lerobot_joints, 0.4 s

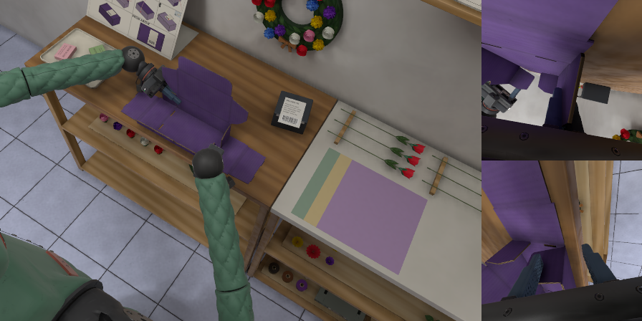R joints 16 20 -33 119 19 -88 131, 684 -52 841, 48 23 -85, -88 4 -48, 59. L joints 49 42 -62 78 129 -61 93, 842 165 851, -4 -92 -39, 100 -4 0, 3. Torso joints 745. Base. Camera 84 -366 1987, 49 17 -85, 47 -88 10
{"right_j1.pos": 15.9, "right_j2.pos": 19.7, "right_j3.pos": -33.0, "right_j4.pos": 119.2, "right_j5.pos": 18.9, "right_j6.pos": -88.2, "right_j7.pos": 130.6, "right_grip.pos": 54, "left_j1.pos": 48.7, "left_j2.pos": 41.5, "left_j3.pos": -61.9, "left_j4.pos": 77.7, "left_j5.pos": 129.4, "left_j6.pos": -61.1, "left_j7.pos": 93.4, "left_grip.pos": 2, "t1.pos": 744.8, "forward.pos": 0.0, "left.pos": 0.0, "turn_left.pos": 0.0}

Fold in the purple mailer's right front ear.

{"right_j1.pos": 18.7, "right_j2.pos": 15.3, "right_j3.pos": -38.2, "right_j4.pos": 117.0, "right_j5.pos": 11.9, "right_j6.pos": -92.6, "right_j7.pos": 134.2, "right_grip.pos": 23, "left_j1.pos": 48.8, "left_j2.pos": 41.6, "left_j3.pos": -62.0, "left_j4.pos": 77.9, "left_j5.pos": 129.2, "left_j6.pos": -60.8, "left_j7.pos": 93.6, "left_grip.pos": 0, "t1.pos": 744.3, "forward.pos": 0.1, "left.pos": 0.0, "turn_left.pos": 0.0}
